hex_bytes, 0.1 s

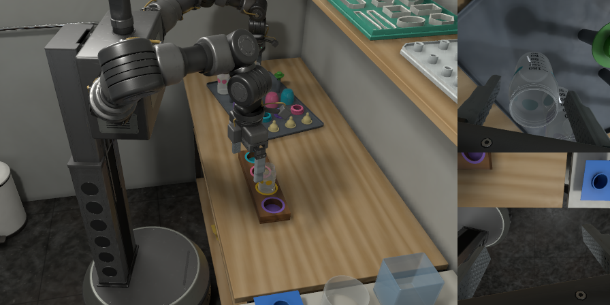R 47 677 851, 0 100 0, 41 0 -91, 110. L 127 957 1902, -1 100 0, -43 0 -90, 76. Base. Camera 1855, 0 61 80, 100 -1 0

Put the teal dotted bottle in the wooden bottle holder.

80080080080080080000080580482E8008008004F5800800800
